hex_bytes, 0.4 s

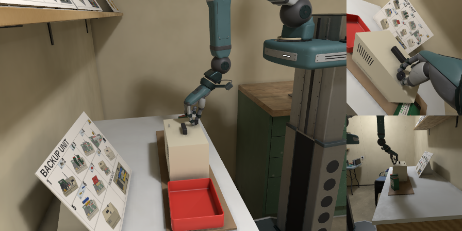R 66 401 1019, -1 100 2, -95 0 -31, 1, tips 2 36 124, 27 60 126, 7 44 69. Camera 587, -2 35 94, 100 5 0

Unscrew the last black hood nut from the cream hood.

800800800800800800E1682D78C8057CC86C802800800800
